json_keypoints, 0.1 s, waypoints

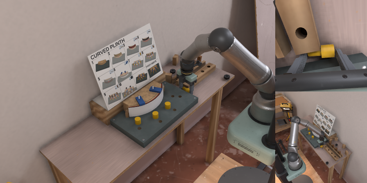R 470 75 873, 1 -1 -100, -99 12 -1, 68. Base. Camera -337 1166 1958, 58 -52 -63, -71 -70 -7
{"arm": {"points": [468.6, 75.4, 993.4, 513.8, 69.1, 874.0, 426.1, 80.1, 872.9]}, "base": [0.0, 0.0, 0.000]}

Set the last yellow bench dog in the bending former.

{"arm": {"points": [468.9, 75.1, 986.5, 514.3, 68.9, 867.0, 426.6, 79.9, 865.9]}, "base": [0.0, 0.5, 0.000]}
